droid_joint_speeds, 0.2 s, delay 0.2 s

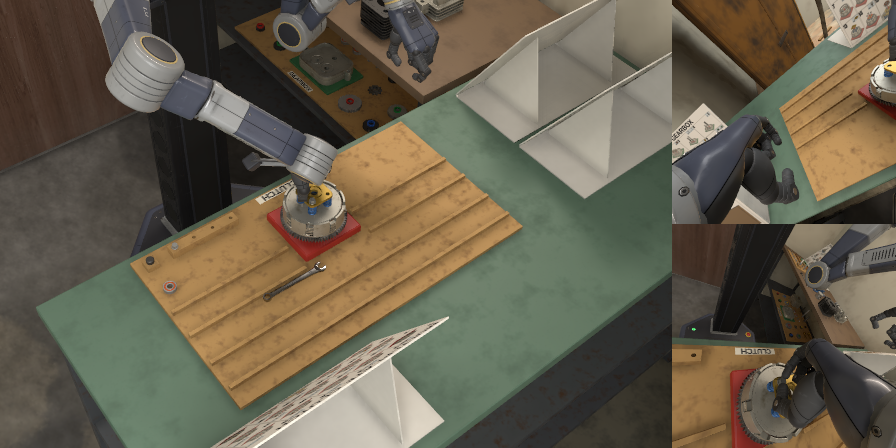R joints 14 89 -126 64 -32 70 63, 425 -45 108, -3 2 -100, -80 60 3, 2, tips 17 33 106, 19 55 108, 6 43 74, -10 41 66, -22 39 60. L joints -4 3 25 136 12 -103 -15, 362 259 202, 0 0 -100, -100 -1 0, 24, tips 16 -20 106, 16 -74 108, 6 -44 74, -10 -40 66, -22 -39 59. Torso joints 632. Base. Camera 1306 -699 1303, -49 42 -76, 61 79 3

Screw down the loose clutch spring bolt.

[0.38, 0.15, -0.14, 0.63, 0.15, -1.09, 0.86, 1.00, 0.000, 0.006, -0.002, 0.005, -0.007, -0.003, 0.000, 0.001, -0.014, 0.000, 0.000, -0.009, 0.003, 0.000, -0.006, 0.00, 0.00, 0.00, 0.00, 0.00, 0.00, 0.00, 0.75, 0.000, 0.000, 0.000, 0.000, 0.000, 0.000, 0.000, 0.000, 0.000, 0.000, 0.000, 0.000, 0.000, 0.000, 0.000, 0.000, 0.000, 0.000, 0.00]
